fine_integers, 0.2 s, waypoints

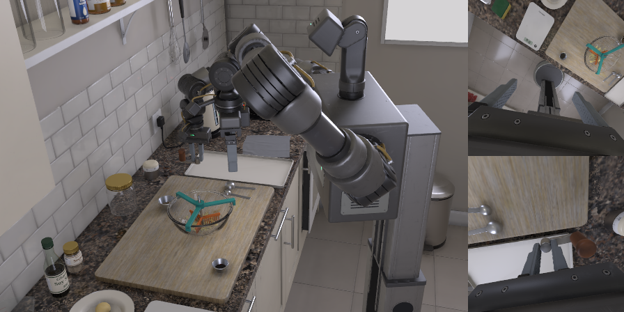R 491 -507 108, 0 0 -100, 96 -26 0, 21. L 363 138 464, 0 0 -100, 0 -100 0, 110. Base. Camera 367 1242 1063, -1 -88 -48, -100 3 -5
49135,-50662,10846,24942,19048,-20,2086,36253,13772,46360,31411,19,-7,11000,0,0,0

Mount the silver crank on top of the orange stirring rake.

49016,-48181,11624,21754,22621,-12,0,36228,13748,46361,31407,18,4,11000,2,0,0
